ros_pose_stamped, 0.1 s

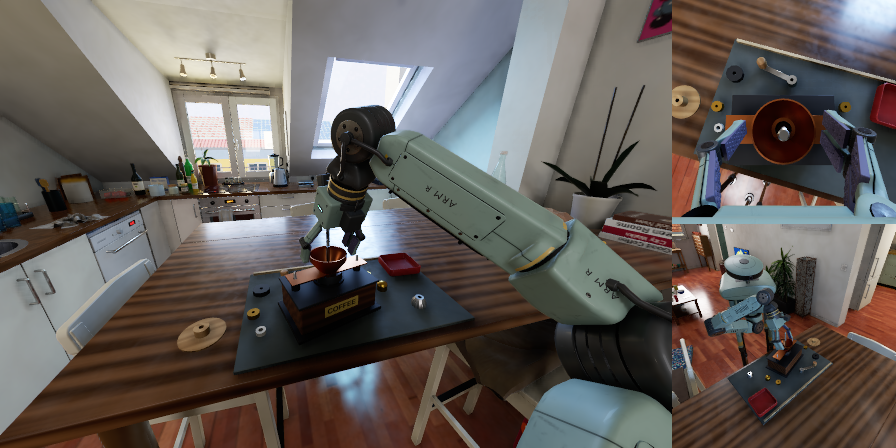R 656 131 149, 32 30 -90, 69 -73 1, 92. Base. Head 13 19. Camera 247 21 353, 92 21 -32, 22 -97 0
pose: {position: {x: 0.6560, y: 0.1309, z: 0.1491}, orientation: {x: -0.905, y: -0.361, z: -0.209, w: 0.080}}
gripper: {position: 0.0921}
base: {forward: 0.0000, left: 0.0000, turn_left: 0.000}
head: {pan: 0.226, tilt: 0.331}

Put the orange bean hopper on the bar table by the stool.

pose: {position: {x: 0.6560, y: 0.1309, z: 0.1401}, orientation: {x: -0.905, y: -0.361, z: -0.209, w: 0.081}}
base: {forward: -0.0001, left: 0.0001, turn_left: 0.000}
